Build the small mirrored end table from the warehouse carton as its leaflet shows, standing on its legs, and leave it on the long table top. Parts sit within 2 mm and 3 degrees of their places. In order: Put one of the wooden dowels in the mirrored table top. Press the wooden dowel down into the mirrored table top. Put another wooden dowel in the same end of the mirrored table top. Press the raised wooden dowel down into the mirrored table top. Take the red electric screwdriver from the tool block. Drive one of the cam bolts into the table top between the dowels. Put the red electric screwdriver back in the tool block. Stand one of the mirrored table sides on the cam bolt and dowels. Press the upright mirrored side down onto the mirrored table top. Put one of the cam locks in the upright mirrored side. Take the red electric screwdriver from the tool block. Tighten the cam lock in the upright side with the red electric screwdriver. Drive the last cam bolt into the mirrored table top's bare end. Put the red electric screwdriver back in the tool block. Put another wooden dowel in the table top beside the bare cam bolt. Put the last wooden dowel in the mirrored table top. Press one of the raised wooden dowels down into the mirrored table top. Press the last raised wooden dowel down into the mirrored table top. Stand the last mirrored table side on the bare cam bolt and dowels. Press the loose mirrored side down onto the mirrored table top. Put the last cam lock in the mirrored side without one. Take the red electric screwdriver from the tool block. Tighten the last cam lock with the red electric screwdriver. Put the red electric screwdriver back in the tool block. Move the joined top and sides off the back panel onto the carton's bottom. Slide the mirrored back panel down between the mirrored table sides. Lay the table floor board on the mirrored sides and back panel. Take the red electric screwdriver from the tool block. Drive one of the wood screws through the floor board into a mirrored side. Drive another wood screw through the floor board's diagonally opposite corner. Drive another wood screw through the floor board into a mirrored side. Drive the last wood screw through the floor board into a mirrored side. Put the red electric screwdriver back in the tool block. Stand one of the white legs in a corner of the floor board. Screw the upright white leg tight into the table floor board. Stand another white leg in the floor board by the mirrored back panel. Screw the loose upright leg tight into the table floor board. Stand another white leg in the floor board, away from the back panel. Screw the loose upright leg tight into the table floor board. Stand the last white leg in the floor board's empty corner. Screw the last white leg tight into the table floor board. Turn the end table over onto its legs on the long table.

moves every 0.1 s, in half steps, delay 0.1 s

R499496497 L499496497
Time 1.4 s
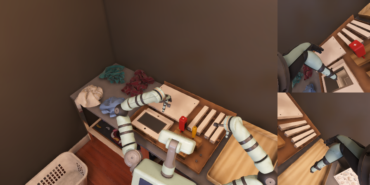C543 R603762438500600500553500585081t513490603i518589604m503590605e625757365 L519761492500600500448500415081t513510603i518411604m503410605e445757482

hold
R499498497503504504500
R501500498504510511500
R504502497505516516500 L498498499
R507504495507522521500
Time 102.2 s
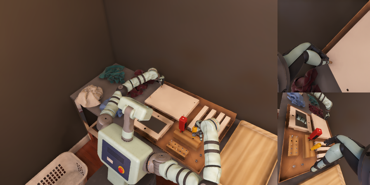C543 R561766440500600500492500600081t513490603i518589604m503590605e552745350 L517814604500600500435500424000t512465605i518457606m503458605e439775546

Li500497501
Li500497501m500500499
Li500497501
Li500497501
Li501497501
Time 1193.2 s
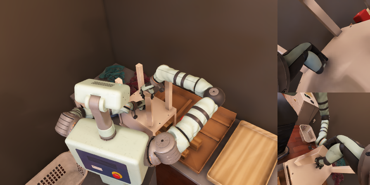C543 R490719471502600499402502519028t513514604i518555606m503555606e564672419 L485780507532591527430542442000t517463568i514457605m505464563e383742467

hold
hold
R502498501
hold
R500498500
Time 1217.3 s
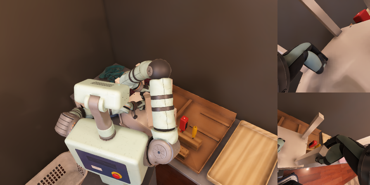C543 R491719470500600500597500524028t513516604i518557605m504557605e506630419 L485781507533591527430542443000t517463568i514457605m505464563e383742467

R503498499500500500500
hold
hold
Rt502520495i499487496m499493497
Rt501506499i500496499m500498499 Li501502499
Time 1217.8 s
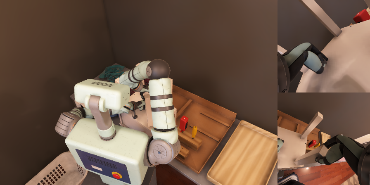C543 R491719470500600500597500523028t513516604i518557605m504557605e505630419 L485781507533591527430542442000t517463568i514457605m505464563e383742467

R502498501t500499500i500501500m500501500
Rt500499500i500501500m501502500
Rt500499500i500502500 Li500502499
Rt500498500i500502500m500502500
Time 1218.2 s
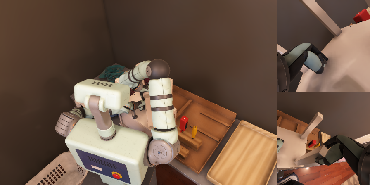C543 R491719470500600500597500523033t513514605i518559605m504559605e505630419 L485780507533591527430542442000t517463568i514457605m505464563e383742467

Rt500495500i500507500m500507500 Li500502499
Rt500491500i500512500m500512500
Rt500489500i500514500m500514500
Rt500493500
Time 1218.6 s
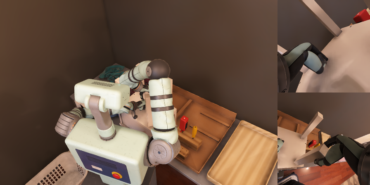C543 R491719470500600500597500523048t513508605i518568605m504568606e505630419 L485781507533591527430542442000t517463568i514457605m505464563e383742467

Rm499506500
hold
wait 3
R502496501
hold
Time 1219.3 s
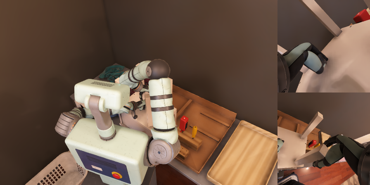C543 R491719470500600500597500523061t513503605i518575605m503576606e505630419 L485781507533591527430542442000t517463568i514457605m505464563e383742467

R502494501
R504492502502500501500
hold
R502496501
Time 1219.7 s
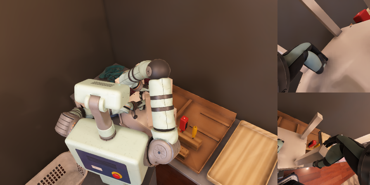C543 R491718470500600500597500523061t513503605i518575605m503576606e506630418 L485781507533591527430542442000t517463568i514457605m505464563e383742467

hold
Li500502499
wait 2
R510494503
R518488504499500497500
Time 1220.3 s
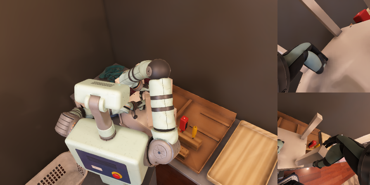C543 R491718470500600500597500523061t513503605i518575605m503576606e506630418 L485781507533591527430542442000t517463568i514457605m505464563e383742467

R521492504
R518496504
R516498504
R513498504
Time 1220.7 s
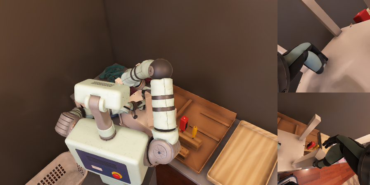C543 R495716471501600500597499523061t513503605i518575605m503576606e508629418 L485781507533591527430542442000t517463568i514457605m505464563e383742467

R508498511500496500500
R505498518500492500500
R507498521500492500500
R511500519500492500500t500501500
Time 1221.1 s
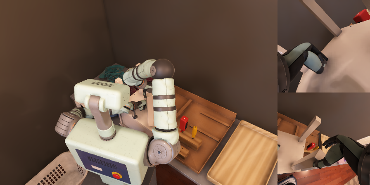C543 R496716474501600500596499527061t513502604i518575605m503576606e510631419 L485781507533591527430542442000t517463568i514457605m505464563e383742467

R515500514500490500500t500502500
R517498511502490501500
R520498505502492501500
R520498501500492500500t500503500
